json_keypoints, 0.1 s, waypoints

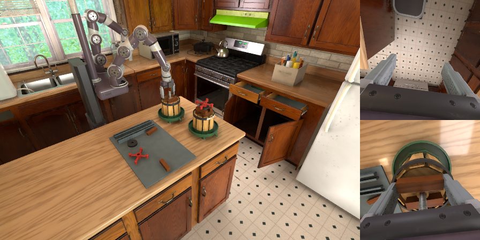R 356 -394 1103, 0 0 -100, 100 -1 0, 90. L 320 187 1272, 0 -1 -100, 1 100 -1, 94. Base. Camera -373 -1528 1777, 49 66 -57, 79 -61 -3
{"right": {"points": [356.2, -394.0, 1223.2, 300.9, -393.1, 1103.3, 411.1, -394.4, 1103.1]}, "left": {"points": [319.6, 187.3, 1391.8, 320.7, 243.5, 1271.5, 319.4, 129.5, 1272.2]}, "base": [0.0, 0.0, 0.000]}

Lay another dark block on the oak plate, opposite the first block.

{"right": {"points": [357.1, -393.8, 1223.3, 306.7, -393.0, 1103.4, 407.1, -394.2, 1103.2]}, "left": {"points": [319.6, 187.5, 1391.8, 321.0, 243.5, 1271.3, 319.7, 129.5, 1272.2]}, "base": [0.1, -0.1, 0.000]}
